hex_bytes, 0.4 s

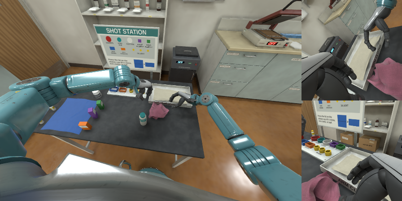R 142 532 404, -64 77 -8, -13 0 99, 37, tips 15 20 124, 21 72 125, 5 73 125. L -30 447 393, 0 100 0, -65 0 -76, 35, tips 15 -22 125, 21 -72 125, 4 -72 125. Base. Camera 609, 0 78 63, 100 0 0

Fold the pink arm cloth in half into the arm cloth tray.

8008008008008008009D98008008008008008008008008008137628DB7F97FDAE6A577FE7F0800800800800800800800800800800
